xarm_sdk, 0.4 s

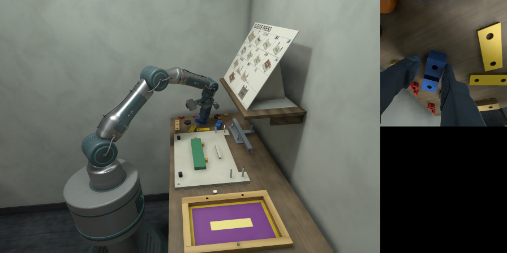R 540 433 833, -20 18 -96, -66 -75 0, 40. Base. Camera 404 -854 1491, 4 88 -48, 100 -7 -6
arm.set_servo_cartesian([540.3, 433.5, 833.4, -179.9, 15.4, -41.6])
arm.set_gripper_position(381)
base.move(0.0, 0.0, 0.0)

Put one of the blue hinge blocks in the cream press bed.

arm.set_servo_cartesian([538.8, 438.1, 818.8, -179.8, 15.4, -41.7])
base.move(0.1, 0.0, 0.0)
